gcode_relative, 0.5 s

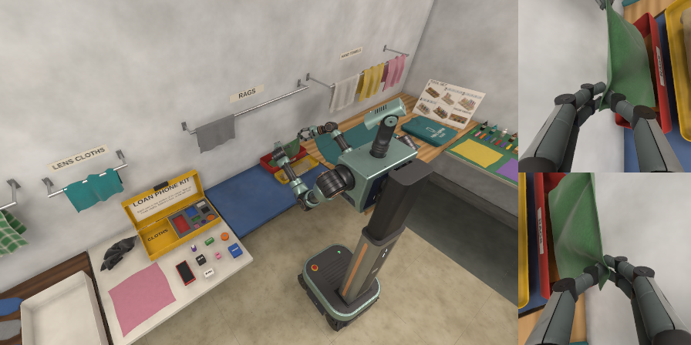R 711 -110 986, 70 49 -52, 57 5 82, 0, tips 0 -6 146, 12 4 147, -12 5 148. L 685 81 985, 72 -51 -47, -57 -5 -82, 0, tips 0 7 147, 12 -6 148, -12 -4 148. Base. Camera -457 884 2072, 63 -36 -69, -51 -86 -3

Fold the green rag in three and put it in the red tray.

T1 G91 G1 X15.3 Y0.8 Z-15.7 A-0.7 B0.1 C0.0 S0.0
T2 G91 G1 X8.0 Y0.7 Z-15.9
